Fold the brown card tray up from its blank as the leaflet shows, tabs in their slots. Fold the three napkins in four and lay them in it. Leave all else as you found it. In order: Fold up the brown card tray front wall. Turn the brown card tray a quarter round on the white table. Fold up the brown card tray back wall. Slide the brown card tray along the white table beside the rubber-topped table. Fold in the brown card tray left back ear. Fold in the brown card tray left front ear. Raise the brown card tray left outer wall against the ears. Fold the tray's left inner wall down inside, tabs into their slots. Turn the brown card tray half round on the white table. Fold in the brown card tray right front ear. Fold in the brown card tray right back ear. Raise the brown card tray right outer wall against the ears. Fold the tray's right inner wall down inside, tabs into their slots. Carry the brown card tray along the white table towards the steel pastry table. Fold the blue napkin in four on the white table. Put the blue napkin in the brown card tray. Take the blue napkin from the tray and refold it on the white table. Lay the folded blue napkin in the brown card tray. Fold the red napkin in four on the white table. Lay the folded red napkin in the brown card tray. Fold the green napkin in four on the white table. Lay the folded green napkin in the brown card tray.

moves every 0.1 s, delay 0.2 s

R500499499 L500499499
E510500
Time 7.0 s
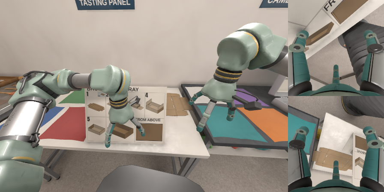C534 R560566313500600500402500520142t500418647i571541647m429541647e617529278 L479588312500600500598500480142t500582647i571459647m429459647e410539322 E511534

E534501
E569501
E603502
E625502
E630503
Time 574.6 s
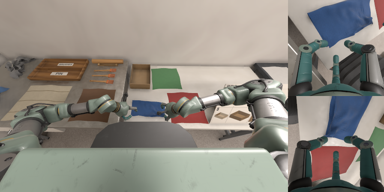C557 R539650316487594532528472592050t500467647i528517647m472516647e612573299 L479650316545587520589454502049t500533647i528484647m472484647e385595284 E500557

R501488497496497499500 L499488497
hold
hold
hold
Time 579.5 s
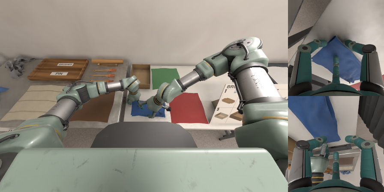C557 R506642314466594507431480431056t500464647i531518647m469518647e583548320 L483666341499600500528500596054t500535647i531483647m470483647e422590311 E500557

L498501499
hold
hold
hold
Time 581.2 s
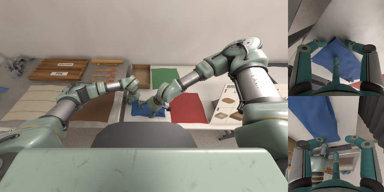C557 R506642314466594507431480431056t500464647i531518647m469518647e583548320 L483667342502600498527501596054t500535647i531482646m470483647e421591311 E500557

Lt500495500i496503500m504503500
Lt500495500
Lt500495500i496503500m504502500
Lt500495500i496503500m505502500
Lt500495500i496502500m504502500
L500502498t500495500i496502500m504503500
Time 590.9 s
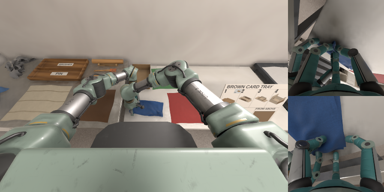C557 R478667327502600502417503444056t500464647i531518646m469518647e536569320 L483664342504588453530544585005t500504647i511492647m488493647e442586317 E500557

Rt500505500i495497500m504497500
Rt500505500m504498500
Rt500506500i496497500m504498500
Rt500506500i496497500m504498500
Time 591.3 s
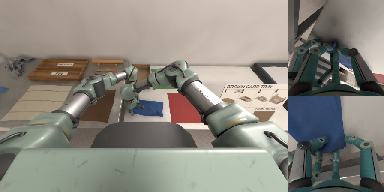C557 R478667327502600502417503444047t500469647i528517646m473515647e536569320 L483664342504588453530544585005t500504647i511492647m488493647e442586317 E500557

Rt500506500i496497500m504498500
Rt500506499i496498500m504498500
Rt500506499i496498500m504498500
Rt500506499i496498500m504498500
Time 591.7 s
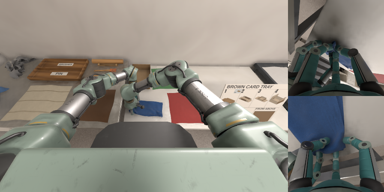C557 R479667328502600502417503444037t500474647i524514646m478513647e536569320 L483664342504588453530544585005t500504647i511492647m488493647e442586317 E500557

Rt500505500i496498500m504498500
R501501498t500505500i496498500m504498500
Rt500505500i497498500m504498500
Rt500505500i497498500m504497500 Lt500489494i487509492m512507493
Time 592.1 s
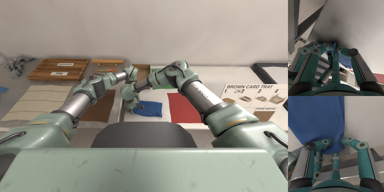C557 R478667328502600503417503444026t500480646i520512646m482510647e536569320 L483664342504588453530544585005t500504647i511492647m488493647e442586317 E500557

R501501498499500500500t500505500i497498500m504497500 Lt500492496i491507495m508505496
Rt500505500i497498500m504497500
Rt500505500i497498500m504498500
Rt500505500i497498500m505498500
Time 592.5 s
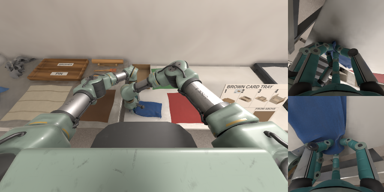C557 R479667328502600503417503444017t500485647i517510646m486508647e536569320 L483664342504588453530544585005t500504647i511492647m488492647e442586317 E500557

Rt500500499i496498500m505498500
Rt500499500i496498500m505497500
Ri496497500m505497500 Lm509507495
Ri496497500m505497500 Li490507494
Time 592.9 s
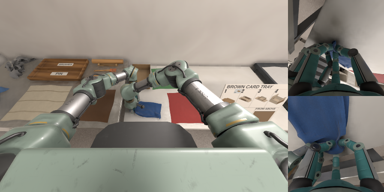C557 R479667328502600502417503444008t500489647i513508647m491505647e536569320 L483664342504588453530544585005t500504647i511492647m488492647e442586317 E500557

Ri495497500m505497500 Lt500491495
Ri494497499m506497499 Li489508494m510507494
Rt500501499i493497499
R502502498t500503499i496499498m504499498 Li488508493
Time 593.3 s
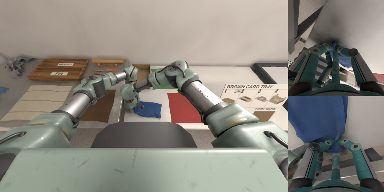C557 R478666328502600502417503444005t500486648i511506648m494502648e536569320 L483664342504588453530544585005t500504647i511492647m488492647e442586317 E500557

Rt500508496i490495494m510495494 Lt500490495m511507494
Rt500513494i484492490m517492489 Lm511508494
R502501498t500516492i480490487m521489486 Lm511508493
Lt500490494i487509492
Lt500489494m512508493
hold
Li486510492
Lm513509492
Li486510491
Lt500488493i485510491
Lm514509492
hold
R502499497501499501500 L501496498501501499500t500487493i484511490m515510491
R503494495501498503500 L501493499502502498500
R505488494502497504500 L502489499503503496500
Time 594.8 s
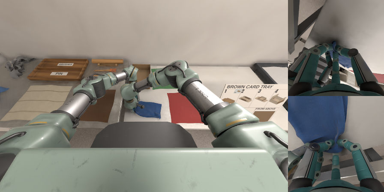C557 R478666328502600502417502444004t500487647i510505647m495502648e536569320 L483664342504588453530544585005t500504647i511492647m488492647e442586317 E500557

R505484493503496505500 L502486500503504495500t500487492i483511489m515510490
R506482492503496506500 L504485500504504494500t500486492m516511490
R507481492504495506500 L505484500506503492500i483512489
R508481492504495505500m520490486 L505483499508503490500t500486492i482513489
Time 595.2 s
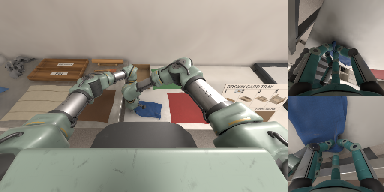C557 R480663326497600505419501441003t500487647i510505647m495502648e540567321 L484661342506589455535540585005t500504647i511492647m488492647e438585317 E500557

R508480492504495505500 L506482499508502489500
R508481491504495505500 L506481500508503488500
R509480492504495505500 L507481501508502488500i482513488
R510480492504495505500 L507481501509503488500m515512490
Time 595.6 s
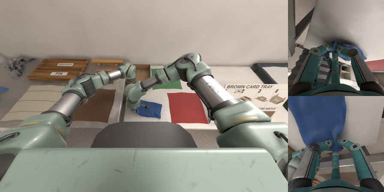C557 R482657325491599509423499437004t500487647i510504647m495501648e546563323 L485657342514591462541530586005t500503647i510491648m489491647e430584316 E500557

R510480492503495505500 L508481501509502488500
R508484492503496504500 L507484501508502490500
R505489493
hold
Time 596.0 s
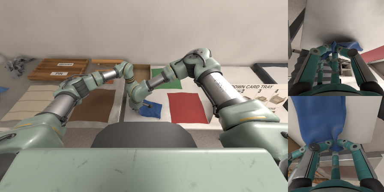C557 R485651324485598514426498433004t500487648i510504647m494501648e553559324 L488651342526592469547516587004t500503646i510490647m490490647e422585314 E500557

R500498495
L500498502
hold
R501499495 L502497501
R508496495499500502500 L509495500501500500500
R516494495499501503500 L517493498502501500500
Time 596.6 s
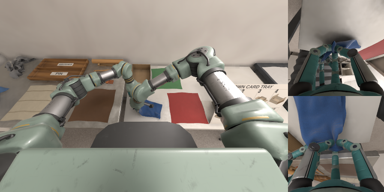C557 R486649323484597515427498432004t500486648i510504647m494500648e556557324 L489649342529591471548512587004t500502646i509490647m490490647e419585313 E500557

R522491495498501505500 L524491497502502501500
R525490495498502505500 L527490496
R526491495498502505500 L527491496501501502500
R526493495499502505500 L527493495501501502500
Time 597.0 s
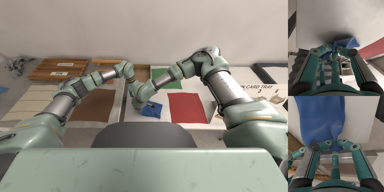C557 R490648323481597515427496432004t500486648i510504647m494500648e561557324 L493648341529592472549511586004t500503646i509490647m490490647e422585314 E500557

R526497495499501504500 L527496495
R527500494499501504500 L528499494502502501500
R528504494499501504500 L529503494501502501500e529505502
R529506493500501504500 L529506494501502501500e530506501
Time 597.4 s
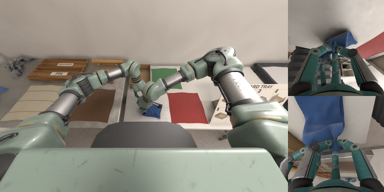C557 R497646322476596514426491434004t500486648i510504647m494500648e573557322 L501646340526592472550512586004t500503646i510490647m490491647e428584316 E500557

R529508493500501504500 L528508494501502502500e531507500
R527510493500501504500 L527509495
R525512494500501504500 L524511495501501502500
R522513494500500504500 L522512495
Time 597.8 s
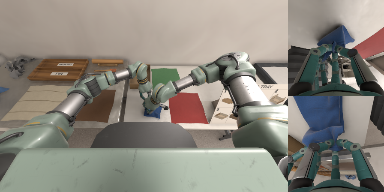C557 R506648320472595514425487435004t500486648i510504647m494500648e585560318 L510648338524593472552512585004t500503646i510490647m490491647e436586316 E500557

R521515494500500504500 L519514496501500502500
R519516494500500504500 L518515496
R518516495500500504500 L518515496501500502500
R517516495500500504500 L517515496500500502500
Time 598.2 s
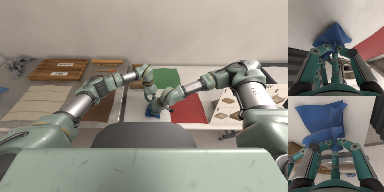C557 R514652319467593514426484435004t500486648i510504647m494500648e595564313 L518652337522594472553512584004t500503646i510490647m490491647e445587316 E500557

R516515495500500504500 L516514497
R515515495500500503500 L515514497
R514514495500500503500 L513513497
R513513496 L512512497
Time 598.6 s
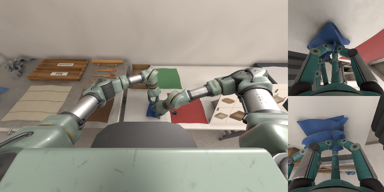C557 R520658318463592514427480435004t500486648i510504647m494500648e602569307 L523657336520594472552514584004t500503646i510490647m490491647e453589315 E500557

R509509496500500502500 L508507498
L504503499
hold
hold
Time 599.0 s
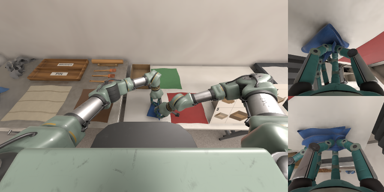C557 R524662317460591514427478435004t500486648i510504647m494500648e607571303 L528662335519594472552514584004t500503646i510490647m490491647e458591313 E500557

hold
R490493501499501499500 L491492501501501499500
R481487504499502498500 L484487502
R473481507499502497500 L478482504501502499500
R470481508499502497500 L475481505500503499500
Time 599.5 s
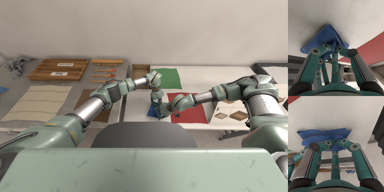C557 R525662317460590514427478435004t500486648i510504647m494500648e607572303 L528662335520594472553514584004t500503646i510490647m490491647e459591313 E500557

R471482508499502496500 L474482505500503498500
R472484508499502496500 L474484505500502498500
R472485508500502496500 L474486505501502497500
R472486508500502496500 L473486506
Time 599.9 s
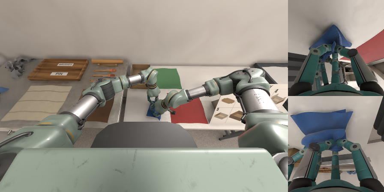C557 R516657320463592514425479437004t500487648i510504647m494500648e599569309 L521657337520594473555512582004t500503646i510490647m490491647e451588315 E500557

R472488507500502496500 L473488507501502497500
R473490507499502496500 L473489507500502498500
R475493506 L474493506
R476495506500501498500 L476495506
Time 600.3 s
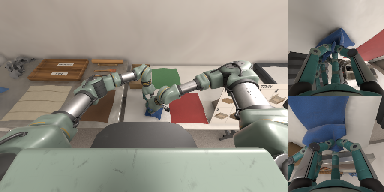C557 R508653323468594514422482439003t500487648i510504647m494501648e589565316 L513653339522594473557510582004t500503646i510490647m490491647e441586316 E500557

R478497506500500498500 L478498505
R478499505 L479499505
R479500505500500498500 L479500505
R480501505501500498500 L479501505
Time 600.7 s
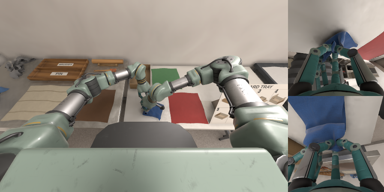C557 R500651325471595514421484440003t500487648i510504647m494501648e579563319 L505651342523593473558509581004t500503646i510490647m490491647e435585317 E500557

R485500503 L485500503
hold
hold
hold
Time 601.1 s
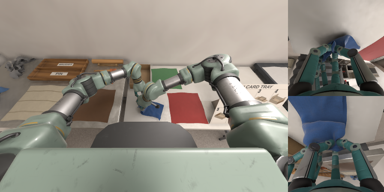C557 R494652327473595514421486440003t500487648i510504647m494501648e571563321 L499652343523593473558509581004t500503646i510490647m490491647e430584316 E500557

hold
L501499499
hold
R499500498
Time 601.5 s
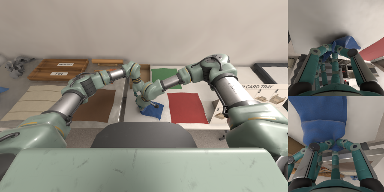C557 R493652328473595514421486440003t500487648i510504647m494501648e571563322 L498652344523593473558509581004t500503646i510490647m490491647e430584316 E500557

hold
hold
hold
R509496496500500504500 L509496496500500502500
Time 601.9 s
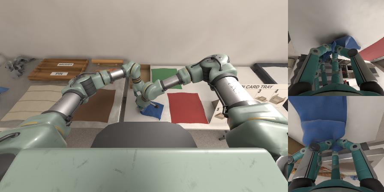C557 R493652328473595514421486440003t500487648i510504647m494501648e571563322 L498652344523593473558510581004t500503646i510490647m490491647e430584316 E500557

R518492493501501508500 L517493493499500505500
R526490490501501511500 L526490490499501508500
R529490489501501512500 L528490489498501509500
R529492489501500512500 L529492489499501509500e539494506
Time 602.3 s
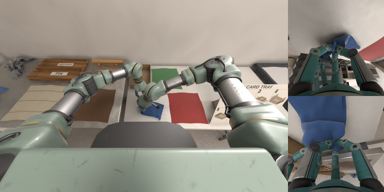C557 R496651326468594515421483441003t500487648i510504647m494501648e575564320 L501651343520594472558512581004t500503646i510490647m490491647e433583317 E500557

R527495490502500511500 L527494490499500508500
R526498490502501511500 L525497490500500508500
R525500491502501510500 L524499490500500508500
R525504490501501511500 L523502491501500507500
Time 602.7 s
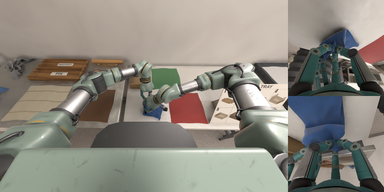C557 R504648323456588517424474441003t500487648i510504647m494501648e591567314 L509649340510595470557519580004t500503646i510490647m490491647e443581319 E500557

R524506491501500511500 L524505491501500507500
R523510491500500511500 L523509491501500506500
R521512492500500510500 L522511491500500506500
R519514492500500509500 L519513492500500505500
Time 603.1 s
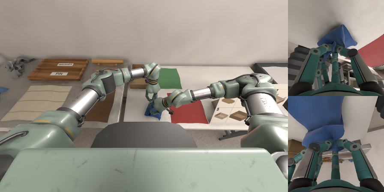C557 R512650321446582518427465441003t500487648i510504647m494501648e606571304 L517650337502596471555523580004t500503646i510490647m490491647e454580319 E500557

R517515492500500509500 L516514493501500505500
R515515493500500508500 L514515494502500504500
R513516494500500508500 L512515494502500504500
R510514495500500506500 L510514495
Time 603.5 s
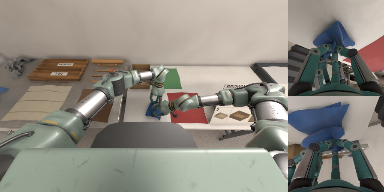C557 R518655319437576518431457441003t500487648i510504647m494501648e614575295 L524655335496596471554526580004t500503646i510490647m490491647e466580317 E500557

R508513496500500505500 L508512495
R506511496 L505511496
R504510497501500503500 L503509497
L501506498
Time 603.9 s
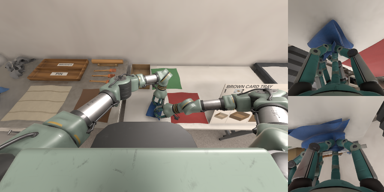C557 R522660317432571518435453441003t500487648i510504647m494501648e617578291 L527660334493596472553527580004t500503646i510490647m490491647e473582313 E500557

R500503498
R499500499500500500500
hold
hold
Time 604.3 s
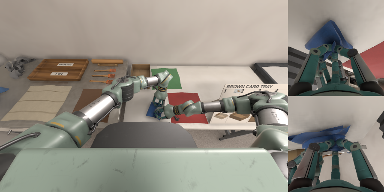C557 R523662317431569519436452441003t500487648i510504647m494501648e618580289 L528662333493596472553527580004t500503646i510490647m490491647e476584312 E500557

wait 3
R498498498 L498498499
R497498499
L497498499
hold
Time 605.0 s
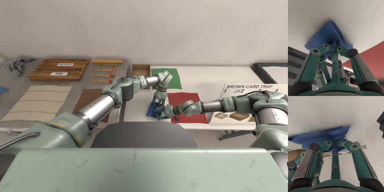C557 R523662317431570518436452441003t500487648i510504647m494501648e618579289 L528662333493596472553527580004t500503646i510490647m490491647e476584312 E500557

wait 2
R499499498
R495496500500500498500 L495495500500500499500
R488490502500500493500 L488490502500500496500
R480484505499499489500 L480485505501500494500
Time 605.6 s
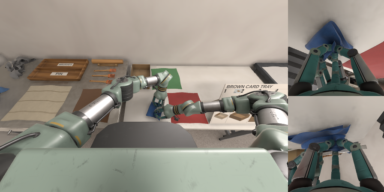C557 R522662317431570518436452441003t500487648i510504647m494501648e617580289 L528662333493596472553527580004t500503646i510490647m490491647e475584312 E500557

R475481507499499487500 L475482506501500492500
R474482507499499486500 L472482507500500491500
R474483506499499487500 L472483506500500491500
R474484506499499487500 L473485506500500492500
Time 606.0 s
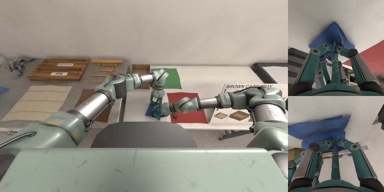C557 R518658319437576517432457441003t500487648i510504647m494501648e613577295 L523659335498596473554523581004t500503646i510490647m490491647e465583316 E500557

R473486506499500488500 L473486505500500492500
R473487506499500487500 L473488506499500492500
R472489506499500487500 L472490506499500492500e464504498
R472491506500499489500 L473492506500500493500
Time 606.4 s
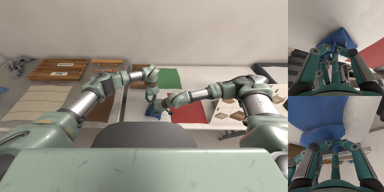C557 R510654321449585516427467441003t500487648i510504647m494501648e603573306 L515654337508596473556518581004t500503646i510490647m490491647e451582318 E500557

R473495506500499492500 L474495505500500495500
R475498505500500494500 L475498505500500496500
R477500505500500495500 L477501504
R479502504500500496500 L480502504500500498500
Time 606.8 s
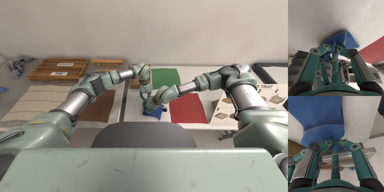C557 R502651324460590515423476440003t500487648i510504647m494501648e589568315 L507651340516595473558514581004t500503646i510490647m490491647e439583318 E500557

R483503504500500496500 L483503503500500498500
R490505501500500498500 L490505502500500499500
R499507499500500501500 L498507499500500502500
R509509496501500504500 L508509497500500504500
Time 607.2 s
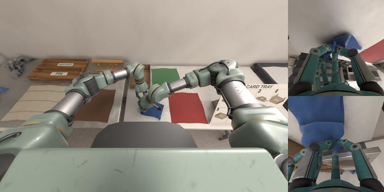C557 R495652326465592514422480441003t500487648i510504647m494501648e579567319 L500652342518594472558512580004t500503646i510490647m490491647e433584317 E500557

R517510495501500506500 L516510495500500506500
R521510493500500506500 L521510494501500506500
R522510493500500506500 L523510493501500507500
R521510492500500506500 L522509493501500506500
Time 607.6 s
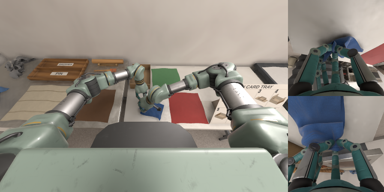C557 R496655325463592515423478441003t500487648i510504647m494501648e581570317 L501655342516595472558514580004t500503646i510490647m490491647e436585317 E500557

R520509493500500506500 L520509493500500506500
R517507494500500505500 L516506494500500505500
R511504496 L510503495
hold
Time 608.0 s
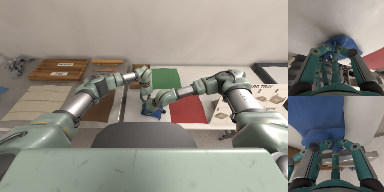C557 R502658324457589515424473441003t500487648i510504647m494501648e591575312 L507658340509596473557518581004t500503646i510490647m490491647e446585317 E500557

L500499499
hold
hold
hold
